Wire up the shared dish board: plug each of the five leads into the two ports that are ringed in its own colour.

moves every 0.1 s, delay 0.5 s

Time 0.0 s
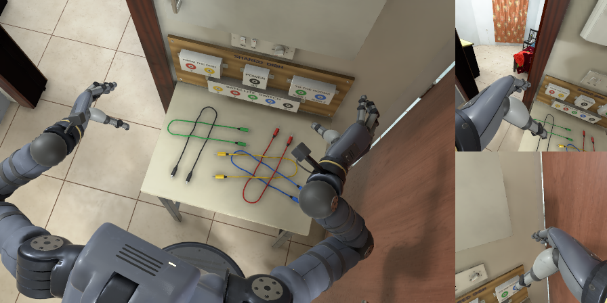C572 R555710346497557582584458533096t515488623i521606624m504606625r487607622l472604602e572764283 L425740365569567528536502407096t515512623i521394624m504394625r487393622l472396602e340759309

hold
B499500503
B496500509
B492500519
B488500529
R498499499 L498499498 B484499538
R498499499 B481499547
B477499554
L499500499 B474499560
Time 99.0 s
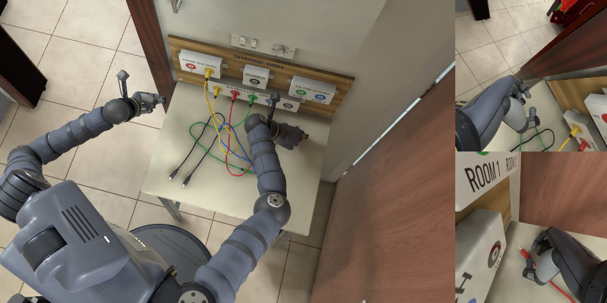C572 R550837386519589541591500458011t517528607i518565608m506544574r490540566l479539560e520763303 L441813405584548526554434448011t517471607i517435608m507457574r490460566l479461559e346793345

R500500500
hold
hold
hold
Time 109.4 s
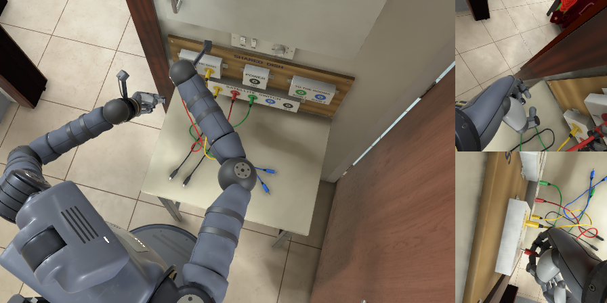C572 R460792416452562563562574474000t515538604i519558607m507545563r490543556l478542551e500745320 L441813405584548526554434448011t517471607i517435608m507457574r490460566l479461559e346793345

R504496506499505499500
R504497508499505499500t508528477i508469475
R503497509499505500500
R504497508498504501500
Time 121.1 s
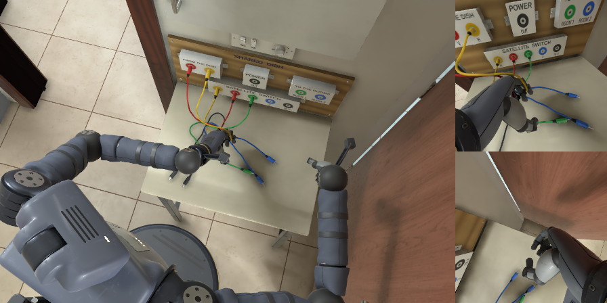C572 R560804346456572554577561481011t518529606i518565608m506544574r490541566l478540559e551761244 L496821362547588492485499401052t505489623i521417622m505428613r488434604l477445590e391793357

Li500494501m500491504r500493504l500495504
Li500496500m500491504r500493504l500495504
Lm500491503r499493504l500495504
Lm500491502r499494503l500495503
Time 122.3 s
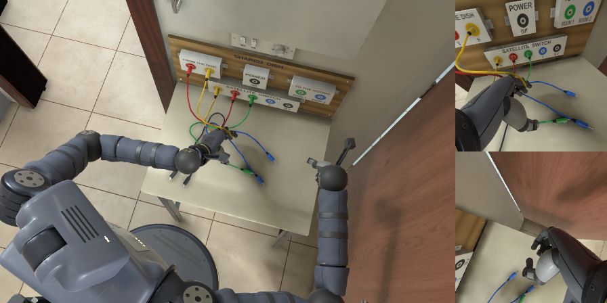C572 R560804346456572554577561481011t518529606i518565608m506544574r490541566l478540559e551761244 L496821362547588492485499401074t505491624i522399625m504405626r488405621l476426607e391793357

L495495502504500513500l499493500
L494494502503500513500l499493499
L494490501503500513500l499493499
L494488501503500513500l499493498
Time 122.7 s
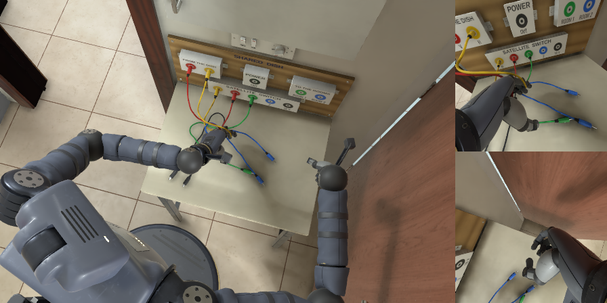C572 R560804346456572554577561481011t518529606i518565608m506544574r490541566l478540559e551761244 L495821363539592494485500401074t505491624i522399625m504405626r488402621l475418608e394791357

L494483501503500512500l499493497
L493479500503500510500l499496498e515486507
L494476500502500508500
L495475499501500506500
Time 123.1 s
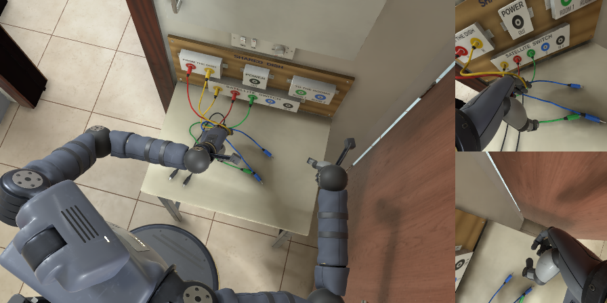C572 R560804346456572554577561481011t518529606i518565608m506544574r490541566l478540559e551761244 L492818364521598499485502401074t505491624i522399625m504405626r488402621l474408608e401788359

L496475499501500504500
L497475498e508479513
L498475497e507460527
L498475498i499500500e506452529
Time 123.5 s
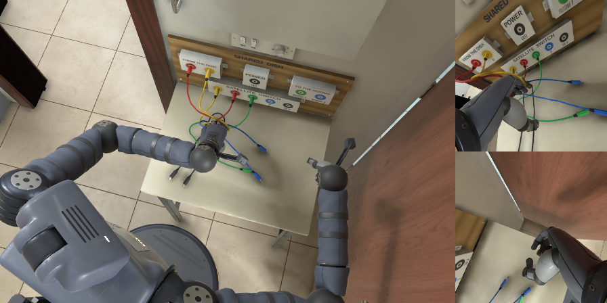C572 R560804346456572554577561481011t518529606i518565608m506544574r490541566l478540559e551761244 L489810364506600503485504401074t505491624i522400625m504404625r488402621l473404607e407783361

L498479499500500501500e505462520
L498484498e504473512
L499492498e502486506
Le501494502
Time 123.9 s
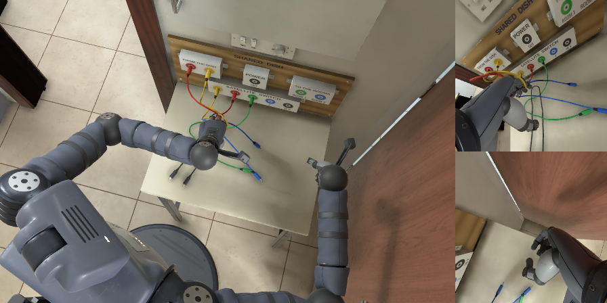C572 R560804346456572554577561481011t518529606i518565608m506544574r490541566l478540559e551761244 L488799363503600504485505401074t505491624i522402625m504402625r488402621l473404607e411773368

L500499500
hold
hold
hold
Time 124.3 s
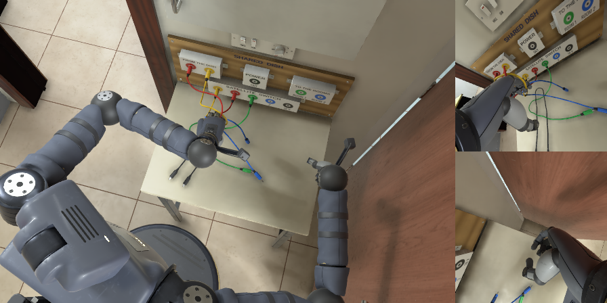C572 R560804346456572554577561481011t518529606i518565608m506544574r490541566l478540559e551761244 L487792362502600504485505401074t505491624i521401625m504402625r488401621l473404607e413760374

Li500489497m500510500r500507500l499501501
Li502476490
hold
Li502482490
Li502483487
Li502486489
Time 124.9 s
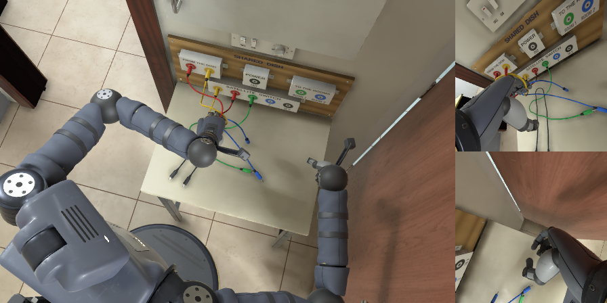C572 R560804346456572554577561481011t518529606i518565608m506544574r490541566l478540559e551761244 L487792362502600504484504401075t505491624i521401625m504402625r488402621l473404606e413760374

hold
hold
hold
Li500499499
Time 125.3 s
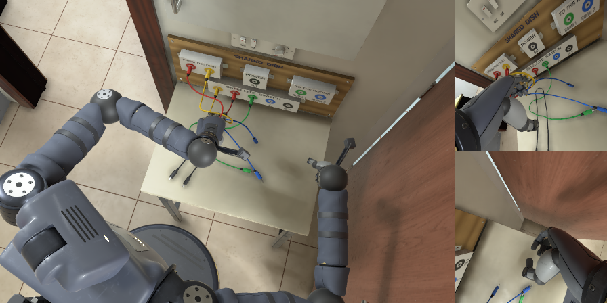C572 R560804346456572554577561481011t518529606i518565608m506544574r490541566l478540559e551761244 L487792363502600504484504401083t505491624i524375614m504412625r488408621l472405607e413760374

Li501493492m500491500r500491500l500494497
Lm500478499r499483498l497486492
Li501495494m500474497r497475493l496488493
Lm500475494r497476491l495488492
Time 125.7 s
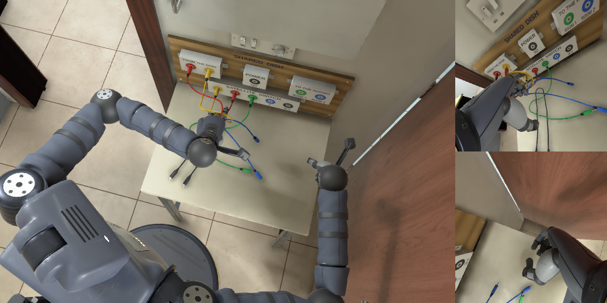C572 R560804346456572554577561481011t518529606i518565608m506544574r490541566l478540559e551761244 L487792363502600504484504401089t505491624i525363605m504412625r488408621l472405607e413760374

Lm500481494r497478490l495488490
Lm500486496r498484492l496489490
Lt500500499m500491497r499488493
Lm500492498r499491494
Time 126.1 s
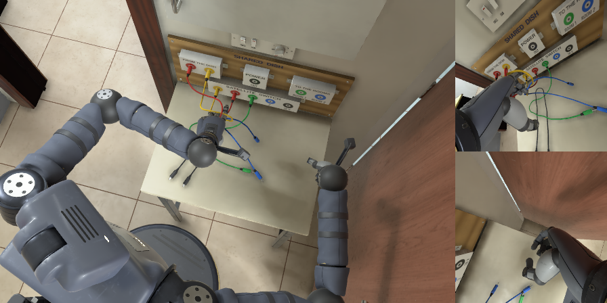C572 R560804346456572554577561481011t518529606i518565608m506544574r490541566l478540559e551761244 L487792362502600504484504401096t505491624i526357598m504396625r488396620l471395602e413760374

Lr499493495
hold
Lt500501500
hold
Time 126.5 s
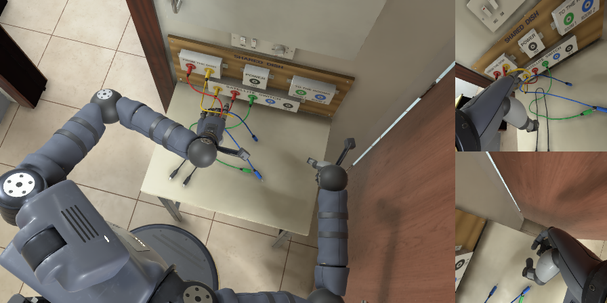C572 R560804346456572554577561481011t518529606i518565608m506544574r490541566l478540559e551761244 L487792362502600504484504401096t505492624i527357597m504371619r485370610l465381590e413760374

Lt500501500
Lt500501500
L499500499
L499501496e501497501
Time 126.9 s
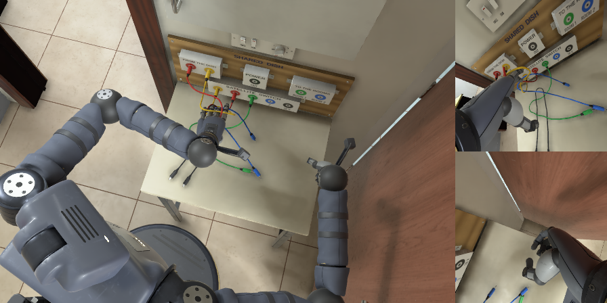C572 R560804346456572554577561481011t518529606i518565608m506544574r490541566l478540559e551761244 L487792362502600504484504401096t505492623i527357597m504365617r484363605l464379589e413760374

L499501494e502494502
L499500494e502494502
L498500494e502495501
L498500494e502495501
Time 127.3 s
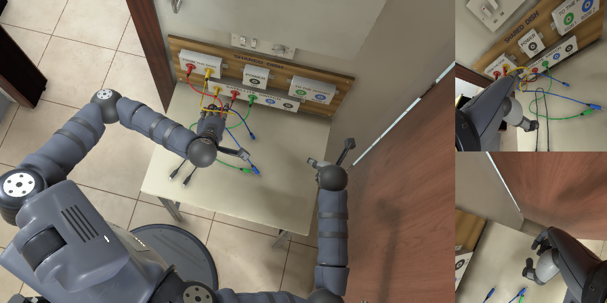C572 R560804346456572554577561481011t518529606i518565608m506544574r490541566l478540559e551761244 L487792362502600504484504401096t505493623i527357597m504365617r484363605l464379589e413760374

L498500495e502495501
L499500495e503496500
L499500494e503496500
L499501494e503495500
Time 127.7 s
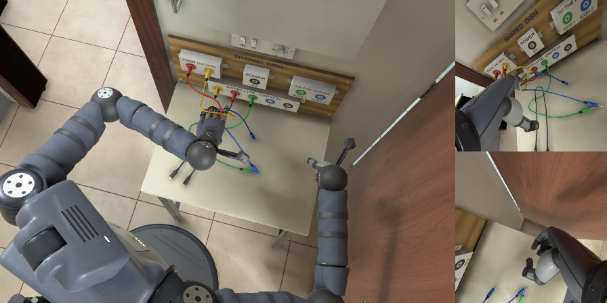C572 R560804346456572554577561481011t518529606i518565608m506544574r490541566l478540559e551761244 L487793360502600504485504401096t505493623i527357597m504365617r484363605l464379589e413758374

L498501494e503495500
L498500494e503496500
L498500494e504497499
L499500494e504495500
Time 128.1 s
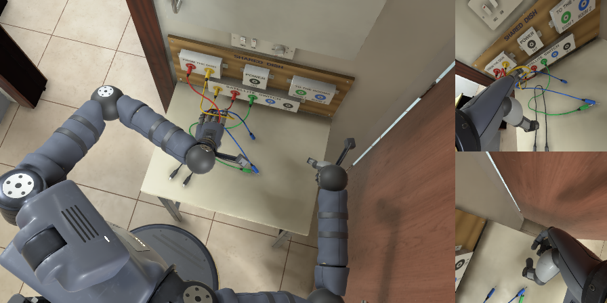C572 R560804346456572554577561481011t518529606i518565608m506544574r490541566l478540559e551761244 L486793358502600504484504401096t505493623i527357597m504365617r484363605l464379589e414756375

L499500494e504495500
L499499494e504494500
L498499494e504496499
L498500494e504496499
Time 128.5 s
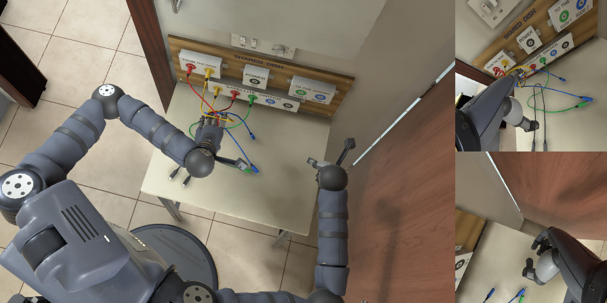C572 R560804346456572554577561481011t518529606i518565608m506544574r490541566l478540559e551761244 L486793356502600504484504401096t505493623i527357597m504365617r485363605l464379589e415755375

L498500493e504496499
L498499493e505494499
L498499493e505497498
L498499493e505497498
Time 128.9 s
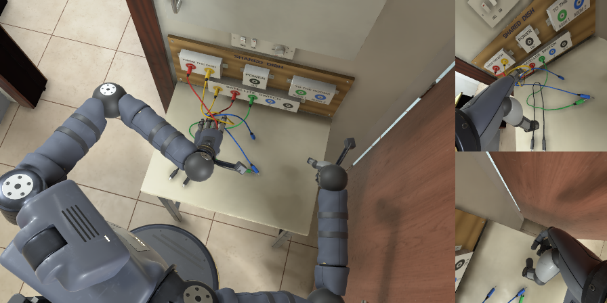C572 R560804346456572554577561481011t518529606i518565608m506544574r490541566l478540559e551761244 L485794353502600503484504401096t505493623i527357597m504365617r485363605l464379589e416753375

L498499492e506495498
L498499492e506496498
L499499493e506496498
L499499493e506496498
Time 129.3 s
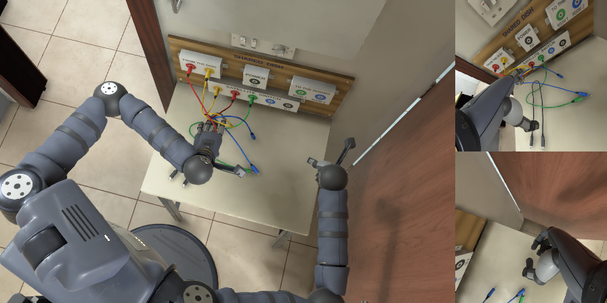C572 R560804346456572554577561481011t518529606i518565608m506544574r490541566l478540559e551761244 L485794351502600503484503401096t505493623i527357597m503365617r486363605l464379589e417751375

L499499492e506496498
L498500492t499502500e507496497
L498500493t498507500e505497498
Lt499506500e504497498
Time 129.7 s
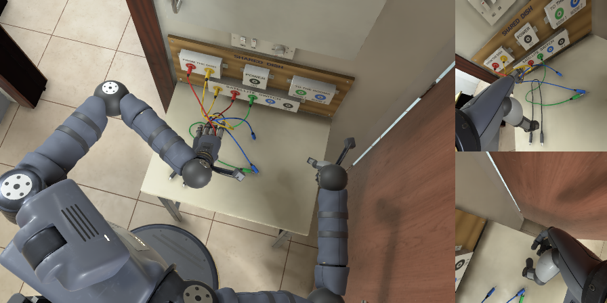C572 R560804346456572554577561481011t518529606i518565608m506544574r490541566l478540559e551761244 L484795348502600503484503401096t505494624i527357597m503365617r486362605l464379589e418750375

Lt500501500
Lt501497500
Lt501496500
hold
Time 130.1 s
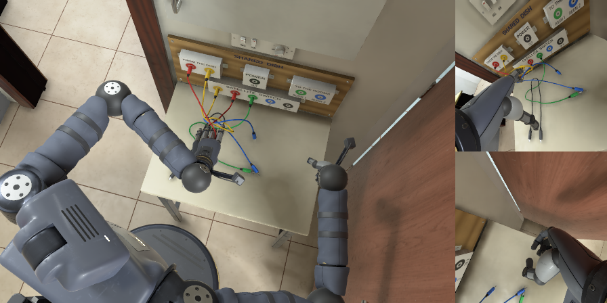C572 R560804346456572554577561481011t518529606i518565608m506544574r490541566l478540559e551761244 L484795346502600503484504401096t504495624i527357597m503365617r485362604l464379589e420748374

L500500499t499500500
L500500497t499502500
L499501495e503498499
L499501494e504496499
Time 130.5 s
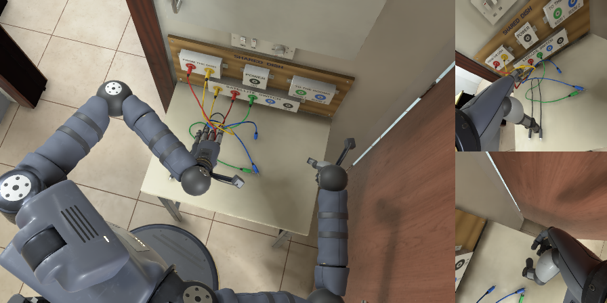C572 R560804346456572554577561481011t518529606i518565608m506544574r490541566l478540559e551761244 L483795345502600504485504401096t504497624i527357597m503365617r484362604l464379589e421748374

L499501494t500499500e504498498
L499501494t501499500e504498498
L499502494e504498498
L499501495e504497498
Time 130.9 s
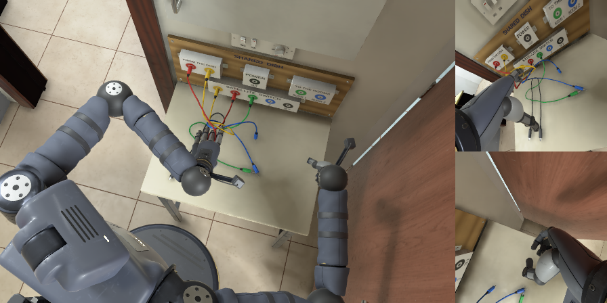C572 R560804346456572554577561481011t518529606i518565608m506544574r490541566l478540559e551761244 L483795345502600504485504401096t503497624i527357597m503365617r484362604l464379589e421748374

L499501495t500501500e504497498
L499501494e504498498
L499501494e504498498
L499501495e504497498
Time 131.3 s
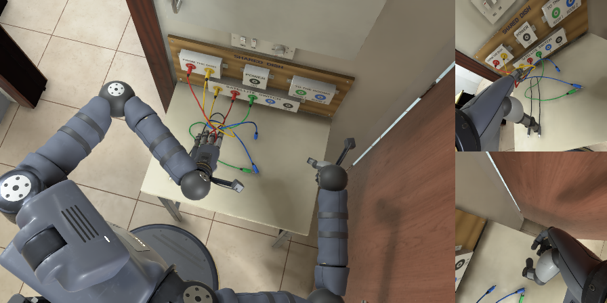C572 R560804346456572554577561481011t518529606i518565608m506544574r490541566l478540559e551761244 L483795342502600504485504401096t504497624i527357597m504365617r484362604l464379589e423747373

L499501495t500499500e504499497
L499501494e504500497
L499502494e504500497
L499501494e504498498
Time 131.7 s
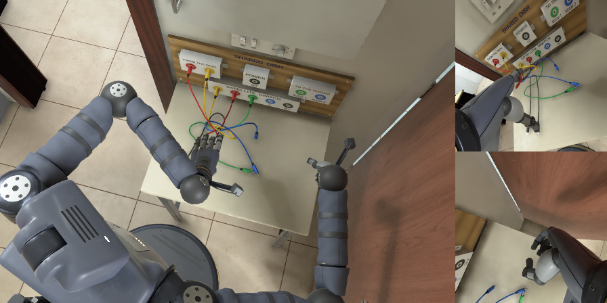C572 R560804346456572554577561481011t518529606i518565608m506544574r490541566l478540559e551761244 L483796340502600504485504401096t504498624i527357597m504365617r484362604l464379589e424746372

L499501494t500501500e504497498
L499501495e504496498
L499502495
L499501494
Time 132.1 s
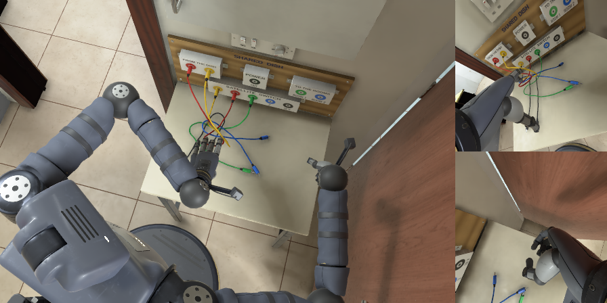C572 R560804346456572554577561481011t518529606i518565608m506544574r490541566l478540559e551761244 L482797337502600504485504401096t504497624i527357597m504365617r484362604l464379589e426745371

L499501494t500499500e504499497
L499501494e504496498
L499501495e504498497
L499501495e504499497
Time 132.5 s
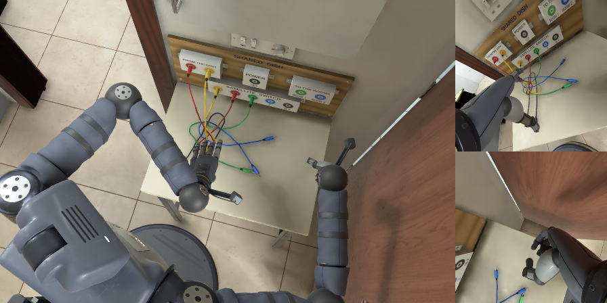C572 R560804346456572554577561481011t518529606i518565608m506544574r490541566l478540559e551761244 L482797335502600504485504401096t504498624i527357597m504365617r484362604l464379589e428744370

L499502495t500501500e504499497
L499502494e504499497
L499501494e504499497
L499501494e504499497
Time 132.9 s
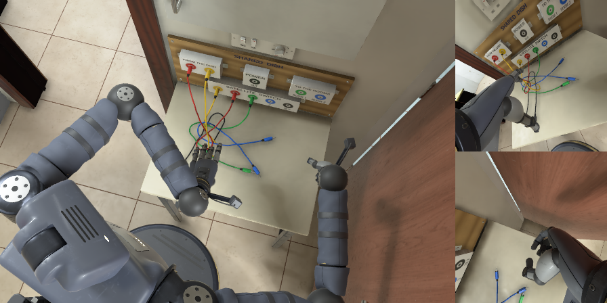C572 R560804346456572554577561481011t518529606i518565608m506544574r490541566l478540559e551761244 L482798333502600504485504401096t504497624i527357597m504365617r484362604l464379589e429744369

L499501495t500499500e504499497
L499501495e504498497
L499501494e504499497
L499502494e504498497
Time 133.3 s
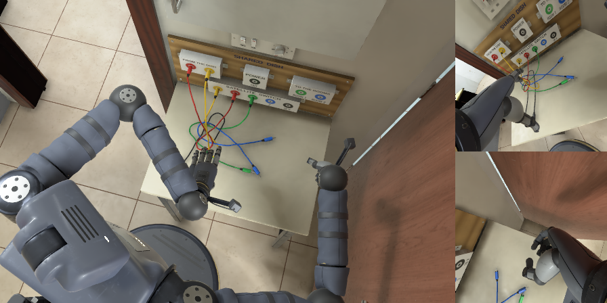C572 R560804346456572554577561481011t518529606i518565608m506544574r490541566l478540559e551761244 L481799330502600504485504401096t504498624i527357597m504365617r484362604l464379589e431743368

L499502495t500501500
L499501495
L499501494
L499501494e504498497
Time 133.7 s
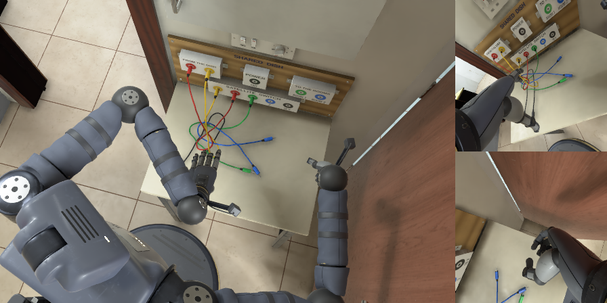C572 R560804346456572554577561481011t518529606i518565608m506544574r490541566l478540559e551761244 L481799328502600504485504401096t504497624i527357597m504365617r484362604l464379589e433743367

L499501494t500499500e505497496
L499501495e504497497
L499502495e504499496
L499502495e504499496
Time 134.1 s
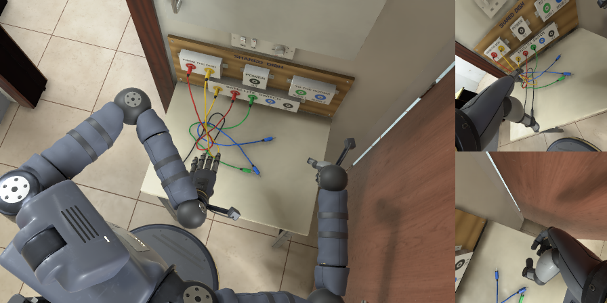C572 R560804346456572554577561481011t518529606i518565608m506544574r490541566l478540559e551761244 L481800326502600504485504401096t504498624i527357597m504365617r484362604l464379589e434743365

L499501494t500501500
hold
L500500499
hold
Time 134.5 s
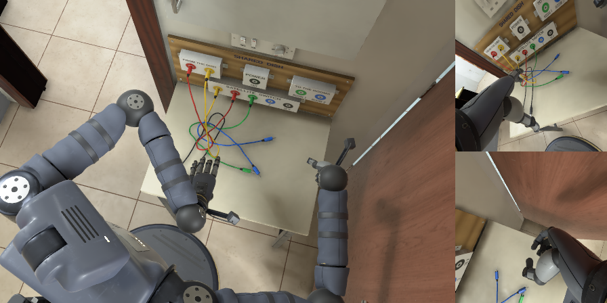C572 R560804346456572554577561481011t518529606i518565608m506544574r490541566l478540559e551761244 L480800323502600504485504401096t504497624i527357597m504365617r484362604l464379589e436742364

Lt500499500
Lt510509501i496511512m500527508r501524514l503519513
Lt510512500i490538527m501575495r503573510l510561512
Lt507511499i490536524m502585457r506593473l514577481
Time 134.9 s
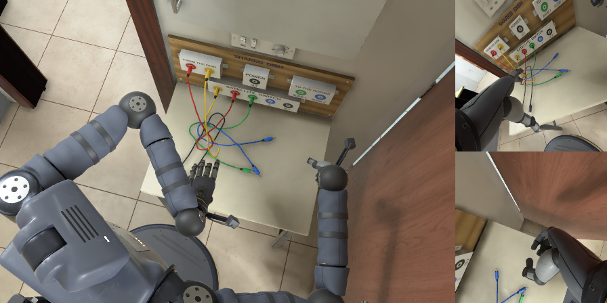C572 R560804346456572554577561481011t518529606i518565608m506544574r490541566l478540559e551761244 L480801321502600504485504401096t504498624i527357597m504365617r484362604l464379589e437742363

Lt504508498m502556452r506566448l510555459
Ll504520464
Lt503503500m501503492l501503486
Lt500501500m500500496r500500495l500500494
Ll500499497
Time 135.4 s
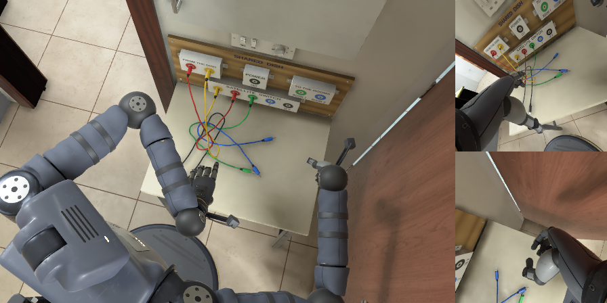C572 R560804346456572554577561481011t518529606i518565608m506544574r490541566l478540559e551761244 L480801321502600504485504401090t513506624i519380617m504422621r485416620l471424605e437742363

Ll500499497
Ll500500499
Lt499495501i499512502
Lt499488501i499519497
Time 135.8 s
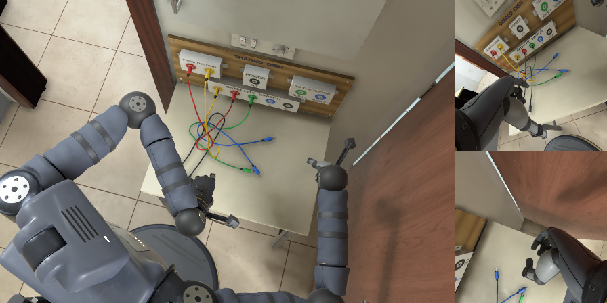C572 R560804346456572554577561481011t518529606i518565608m506544574r490541566l478540559e551761244 L480801321502600504485504401072t516513623i516394623m506457577r491460568l479461563e437742363

L500499500t500488501i500517495
Lt501489499i501514485
Lt500490493i501511486
Lt500488485i501510490
Lt500490484i501510497
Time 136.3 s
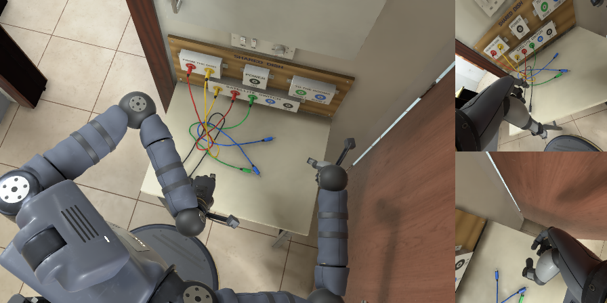C572 R560804346456572554577561481011t518529606i518565608m506544574r490541566l478540559e551761244 L480801321502600504485504401065t515509624i515402625m506456575r490460566l479461560e437742363

Lt501490489i501511500
Lt501489495i500505500
Lt501490499i500504500
Lt500495500i500501499
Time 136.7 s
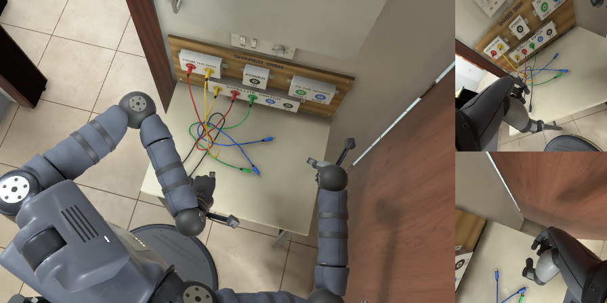C572 R560804346456572554577561481011t518529606i518565608m506544574r490541566l478540559e551761244 L480801321502600504485504401037t515492621i516423609m506456575r490460566l479461560e437742363

Lt500495498i502510496m500500498r500499498l500500498
Lt500500499i500501500m501500500r500499500l501500500
Lt501498500
Lt501495499i500503499m500499500r499500500l501500500
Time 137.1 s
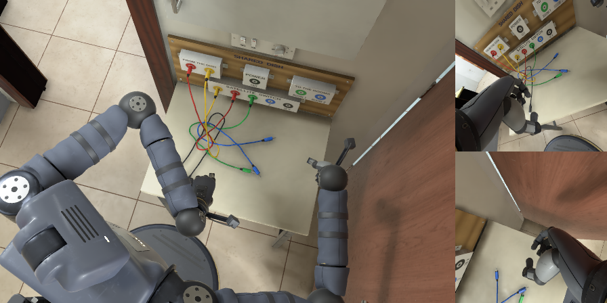C572 R560804346456572554577561481011t518529606i518565608m506544574r490541566l478540559e551761244 L480801321502600504485504401019t516478607i517433608m506457575r490460566l479461560e437742363

Lt502485494i503514492m500500497r500500497l500500498
Lt500499500i500499500m499500500r500501500l499500500
L500499500t500504502m500500501r500500501l500500501
L501499501
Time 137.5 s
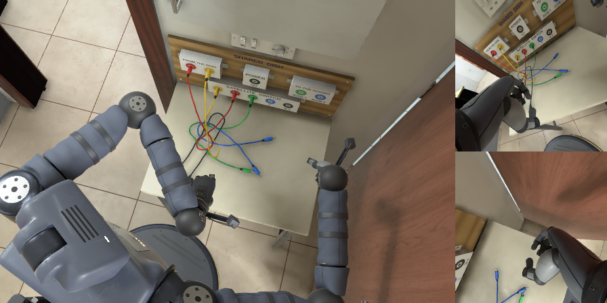C572 R560804346456572554577561481011t518529606i518565608m506544574r490541566l478540559e551761244 L480801321502600504485504401012t517474606i518437607m506457574r490459566l479461559e437742363

L506501508500498498500e496504503
L512503518500497496500e490511507
L519505527499496495500e484521509
L524505534499495493500e481525509
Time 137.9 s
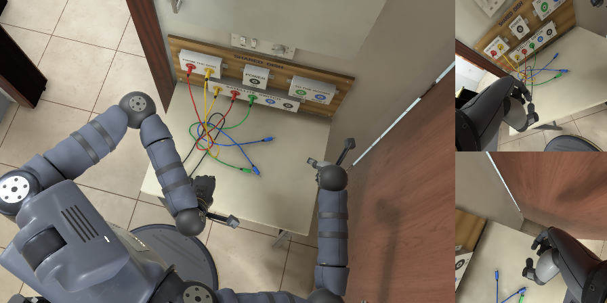C572 R560804346456572554577561481011t518529606i518565608m506544574r490541566l478540559e551761244 L480801321502600504485504401002t518466604i519441605m506457573r490460565l478461559e437742363

L527505539500494491500e485511509
L530505542500493491500e490497509
L531505542500493491500e493494507
L531505542500493490500e494498505
